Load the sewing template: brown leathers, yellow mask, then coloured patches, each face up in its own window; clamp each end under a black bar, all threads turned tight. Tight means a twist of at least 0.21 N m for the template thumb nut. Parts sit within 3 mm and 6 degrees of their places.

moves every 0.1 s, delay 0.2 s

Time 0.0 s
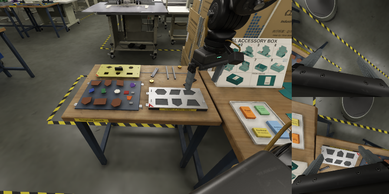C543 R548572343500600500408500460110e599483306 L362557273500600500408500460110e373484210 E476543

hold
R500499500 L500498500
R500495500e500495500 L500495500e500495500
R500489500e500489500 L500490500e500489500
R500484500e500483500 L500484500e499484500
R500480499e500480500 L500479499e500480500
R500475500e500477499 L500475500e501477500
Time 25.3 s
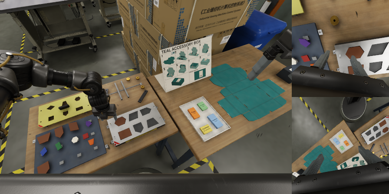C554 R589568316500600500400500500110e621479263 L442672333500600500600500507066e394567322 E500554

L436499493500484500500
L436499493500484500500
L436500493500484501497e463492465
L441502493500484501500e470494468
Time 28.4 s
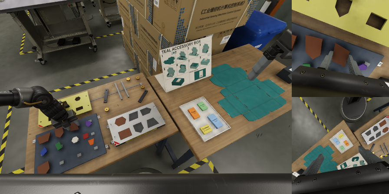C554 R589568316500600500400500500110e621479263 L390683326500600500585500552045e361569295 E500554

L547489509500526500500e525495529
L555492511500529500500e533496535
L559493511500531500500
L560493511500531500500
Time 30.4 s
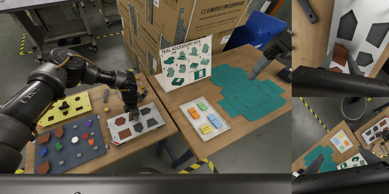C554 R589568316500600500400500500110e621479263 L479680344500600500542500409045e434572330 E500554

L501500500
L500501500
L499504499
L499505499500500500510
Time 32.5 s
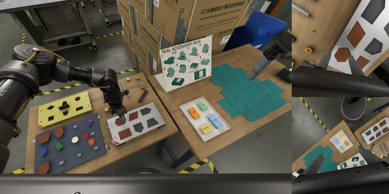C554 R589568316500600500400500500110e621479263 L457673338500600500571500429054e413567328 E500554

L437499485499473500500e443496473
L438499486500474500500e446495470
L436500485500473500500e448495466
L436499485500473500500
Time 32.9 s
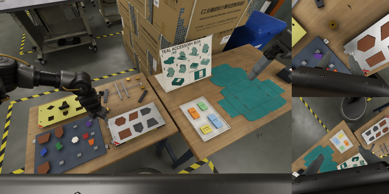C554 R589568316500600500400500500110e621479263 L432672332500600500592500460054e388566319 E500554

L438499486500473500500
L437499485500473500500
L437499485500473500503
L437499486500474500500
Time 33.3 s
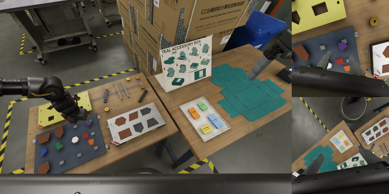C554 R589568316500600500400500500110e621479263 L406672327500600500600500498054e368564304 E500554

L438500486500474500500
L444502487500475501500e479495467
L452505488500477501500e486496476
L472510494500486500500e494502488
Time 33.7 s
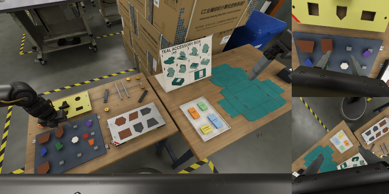C554 R589568316500600500400500500110e621479263 L381672321501600500594499534057e353562286 E500554

L488514497500494500500
L499511500
hold
L501500501500500500500
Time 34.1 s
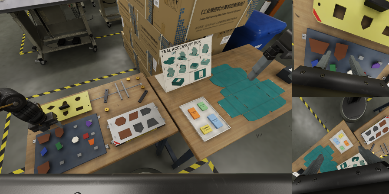C554 R589568316500600500400500500110e621479263 L371676318500600500587500550057e350563280 E500554

hold
L500500500
L500504500
L501512499500499500500
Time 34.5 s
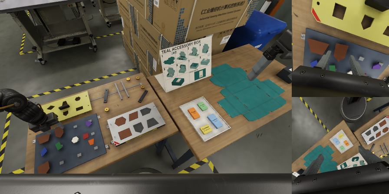C554 R589568316500600500400500500110e621479263 L371677318500600500587500550057e350563280 E500554

L501517499
L501518499
L501513500
L500507500
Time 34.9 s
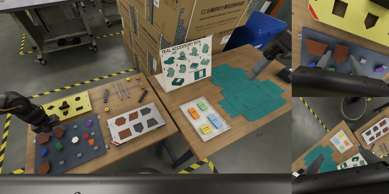C554 R589568316500600500400500500110e621479263 L371682318500600500586500551057e351566281 E500554

hold
hold
L500500499500500500482
hold
L500500500
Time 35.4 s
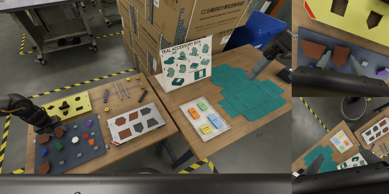C554 R589568316500600500400500500110e621479263 L371684318500600500586500551057e352568282 E500554

hold
hold
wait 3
L500492500
L503485500500498500500
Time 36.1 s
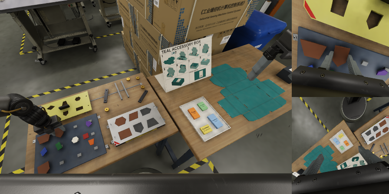C554 R589568316500600500400500500110e621479263 L371684318500600500586500551043e352568282 E500554

L517483504500493500500
L533487509500488500500
L549491513500484500500e516503526
L557494516500481500500e523505534
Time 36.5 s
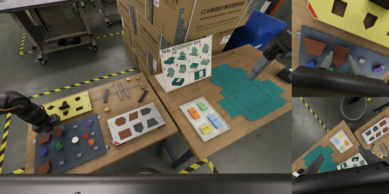C554 R589568316500600500400500500110e621479263 L374680319500600500584500554043e352566282 E500554

L559496516499481500500
L560496516499481500500
L559496515500481500500
L560495515500480500500
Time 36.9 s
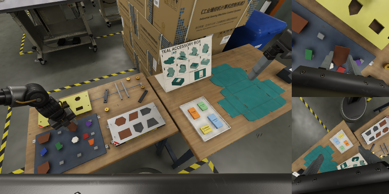C554 R589568316500600500400500500110e621479263 L395677325500600500568500573043e359567294 E500554

L560495515500480500500e541508535
L560496516500480500500e544507534
L561496517500481500500e547507532
L561497516500481500500e548509528
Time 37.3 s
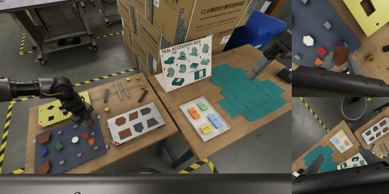C554 R589568316500600500400500500110e621479263 L419675331500600500547500588043e374571308 E500554

L559498515500481500500e550509525
L559499515500480500500e552509522
L560501516500480500500e556510519
L561503516500480500500e557511515
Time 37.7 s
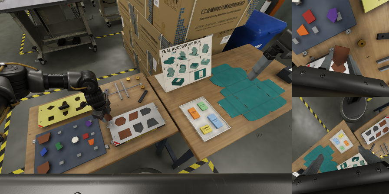C554 R589568316500600500400500500110e621479263 L443674337500600500522500598043e393575319 E500554

L560504516501481500500e558511511
L560504516501481500500e559510507
L559504516501481500500e562508504
L559504515500481499500
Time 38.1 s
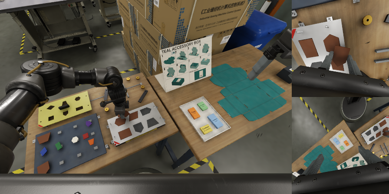C554 R589568316500600500400500500110e621479263 L467675344500600500494500600043e416579326 E500554

L553504514500483499500
L545505512501485500500
L528509508501489500500
L512512504501494500500
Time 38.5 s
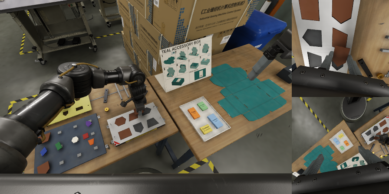C554 R589568316500600500400500500110e621479263 L490676350500600499469501595043e441582326 E500554

L502509501
L499504500500499500500
hold
hold
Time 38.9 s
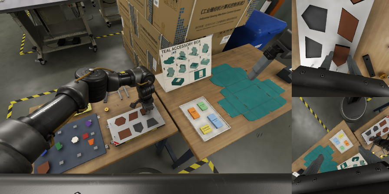C554 R589568316500600500400500500110e620479263 L498680352500600500459500591043e451585324 E500554

hold
L500502500
L499505501500499500510
L499505500500499500509
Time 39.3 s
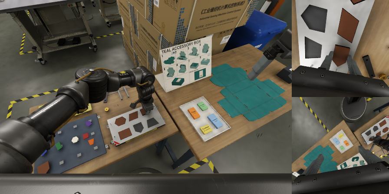C554 R589568316500600500400500500110e621479263 L498681352500600500458500591043e452585324 E500554

hold
hold
L500500500
hold
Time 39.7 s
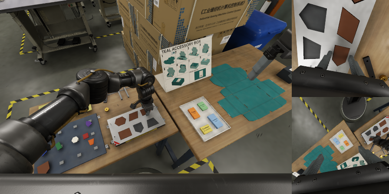C554 R589568316500600500400500500110e621479263 L498682352500600500457500590052e452586323 E500554

hold
L500492500500501500500
L497484498500502500500
L483482490500506500500
L466487479500511500500
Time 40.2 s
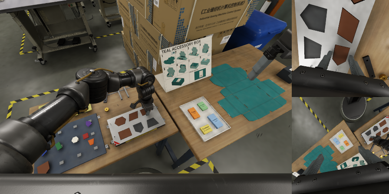C554 R589568316500600500400500500110e621479263 L498680352500600500458500591052e452585323 E500554

L453491470500515500500e438495506
L447493467500517499503e435493502
L444494465500517500500e438484501
L445495465499517500503e443484497
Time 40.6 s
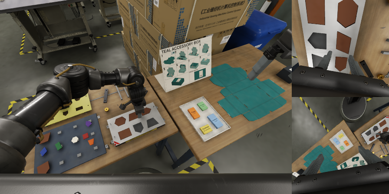C554 R589568316500600500400500500110e621479263 L484675343500600501473499596052e435582326 E500554

L445495464499517500500e444488492
L445496464499517500500
L444498464499517500500
L445499465499517500503
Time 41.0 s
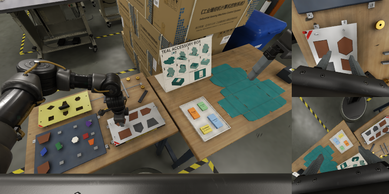C554 R589568316500600500400500500110e621479263 L462673329500600501497499600055e410577325 E500554

L444500464499517501500
L444499464500517501500
L446499465500517500500e447492466
L445500465500517500500
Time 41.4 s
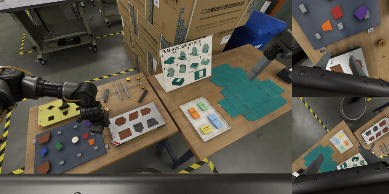C554 R589568316500600500400500500110e621479263 L440672315500600500521500598058e388576316 E500554

L445500465499517500500
L445500464499517500503
L444499465500517500500
L445499465500517500504
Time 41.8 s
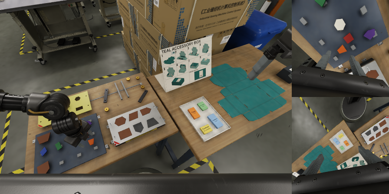C554 R589568316500600500400500500110e621479263 L418672301500600500543500590058e367573300 E500554

L445499465500517500500
L445500465500517500500
L445500465500518500500
L446500465500518500500
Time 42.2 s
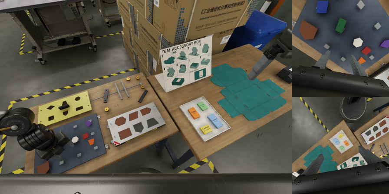C554 R589568316500600500400500500110e621479263 L396671287501600500563500578062e348568275 E500554

L451501468500516500503
L458504473501514501500
L475510484500510501500
L491514494500505500500
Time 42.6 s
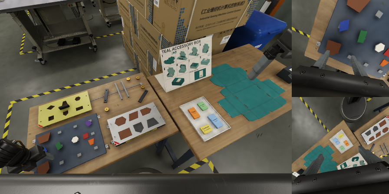C554 R589568316500600500400500500110e621479263 L375672273501600500579500561065e340559248 E500554

L499511501
L500505501
hold
hold
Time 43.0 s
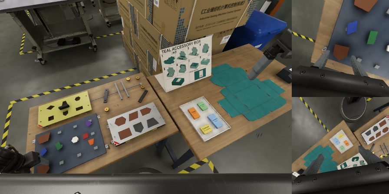C554 R589568316500600500400500500110e621479262 L370676270500600500583500556065e339558243 E500554

hold
hold
L501508500
L501516499
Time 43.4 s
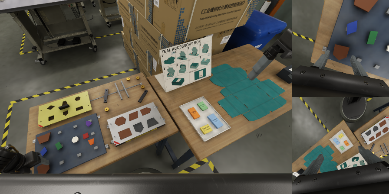C554 R589568316500600500400500500110e621479263 L370676271500600500583500556065e339559244 E500554

L501519499
L501516499
L500510499
hold
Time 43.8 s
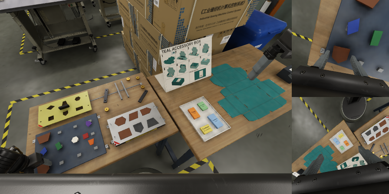C554 R589568316500600500400500500110e621479263 L371682270500600500583500556065e340561247 E500554

hold
L500499500500500500481
hold
hold
hold
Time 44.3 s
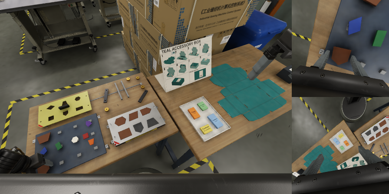C554 R589568316500600500400500500110e621479263 L371684270500600500583500556065e340563249 E500554

hold
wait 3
L500491500
L504484502500501500500
L519483509
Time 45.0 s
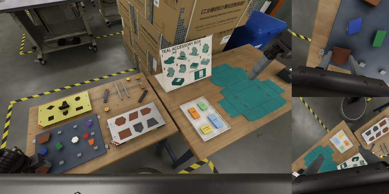C554 R589568316500600500400500500110e621479263 L371684270500600500583500556051e340563249 E500554

L537488516500502500500
L552492524
L558495528500502500500e517521558
L561496529500503500500
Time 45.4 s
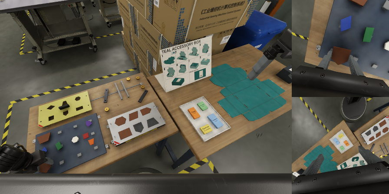C554 R589568316500600500400500500110e621479263 L378678274500600500584499555051e341562251 E500554

L560496528
L561497527499502500500
L560496527499502500500
L560496527500503500500e554514567
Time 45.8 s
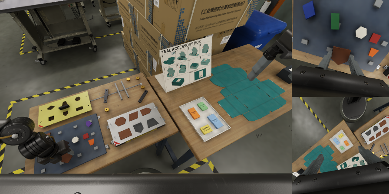C554 R589568316500600500400500500110e621479263 L402677284500600500585499552051e350572275 E500554

L560496527e559508563
L559496528500502500500e562505555
L559496528500502500500
L560497527500502500500
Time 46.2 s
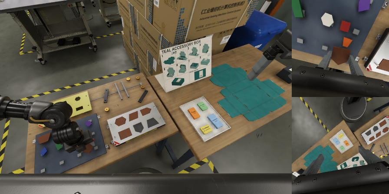C554 R589568316500600500400500500110e621479263 L426675296500600500587500549051e371578302 E500554

L561498527500502500500
L560499527500503500500
L561501527
L560504527500502500500
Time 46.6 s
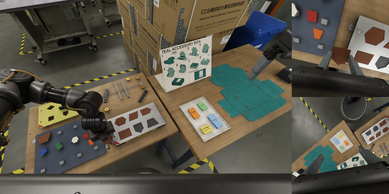C554 R589568316500600500400500500110e621479263 L450674307500600500588500547051e395580319 E500554

L559506527500502500500e559502512
L554507525501503500500e554503507
L548509522e548503503
L531512514
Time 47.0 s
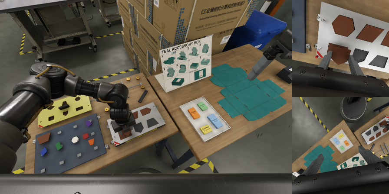C554 R589568316500600500400500500110e621479263 L474675318500600499590501544051e419581326 E500554

L515514507
L503510502500501499500
hold
hold
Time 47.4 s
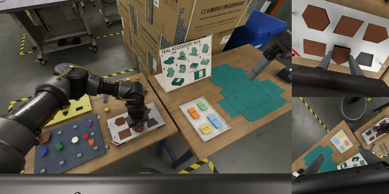C554 R589568316500600500400500500110e620479263 L487680324499600500591501542051e434583326 E500554

hold
hold
L500502499
L499505499500499500510
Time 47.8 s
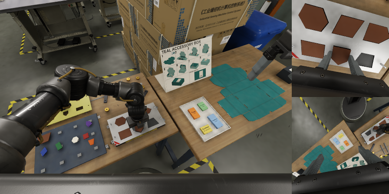C554 R589568316500600500400500500110e621479263 L488681325500600500591500541051e434584326 E500554

L499504499500499500509
L499502500
L500500500
hold
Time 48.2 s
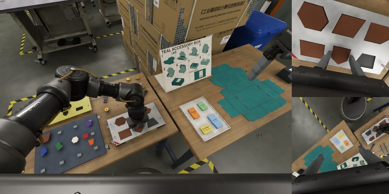C554 R589568316500600500400500500110e621479263 L488682324500600500591500542061e434585326 E500554

hold
L500492500
L497484499500498500500
L481482498500492500500
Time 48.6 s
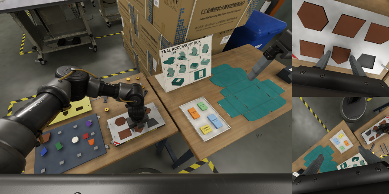C554 R589568316500600500400500500110e621479263 L488682324500600500591500542060e434585326 E500554

L463484496500486500500
L447488494500482500500
L440490493500480500500
L436493492500479500500e438492488
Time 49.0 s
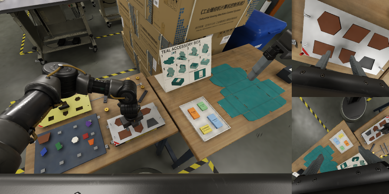C554 R589568316500600500400500500110e620479263 L478675323500600500584500554060e425582326 E500554

L436495492500479500500
L437498492499479500500
L436498493499479500500
L436499492500479500500
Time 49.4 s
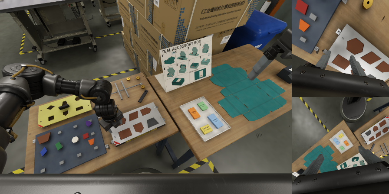C554 R589568316500600500400500500110e621479263 L453672320500600501566499576060e401578322 E500554

L436500492500480501500
L436500492500479501500e447488461
L437499492500479500500e452485459
L437499492500479500500
